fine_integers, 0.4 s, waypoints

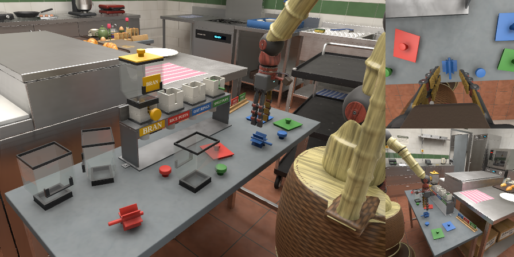R 406 -113 117, -1 0 -100, 6 -100 0, 53. Base. Camera -149 815 566, 64 -64 -43, -70 -72 3
40552,-11331,11683,31373,879,-121,5327,0,0,0

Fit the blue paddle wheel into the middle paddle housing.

40592,-11349,6283,31440,1027,-164,5328,-6,-6,1
